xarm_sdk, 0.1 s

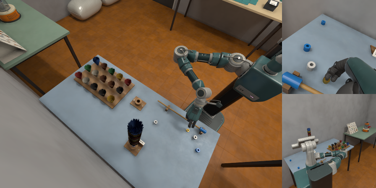R 448 -91 48, -4 26 -97, 98 18 1, 55, tips 15 11 124, 24 78 125, 6 82 125, -10 40 66, -21 38 60. Base. Camera 938 -173 898, -38 -32 -87, -73 68 6
arm.set_servo_cartesian([448.4, -91.2, 48.2, 179.7, -15.1, 100.2])
arm.set_gripper_position(485)
arm.move_thumb(15.2, 10.6, 124.4)
arm.move_index(23.7, 78.4, 125.4)
arm.move_middle(6.1, 82.4, 125.4)
arm.move_ring(-9.8, 39.8, 66.1)
arm.move_little(-21.4, 38.5, 60.1)
base.move(0.0, 0.0, 0.0)

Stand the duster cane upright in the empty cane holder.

arm.set_servo_cartesian([446.8, -90.0, 41.1, 179.7, -15.2, 99.7])
arm.set_gripper_position(311)
arm.move_thumb(15.2, 21.2, 124.4)
arm.move_index(23.7, 70.4, 125.4)
arm.move_middle(6.1, 70.3, 125.4)
arm.move_ring(-9.8, 39.8, 65.8)
arm.move_little(-21.2, 38.5, 60.1)
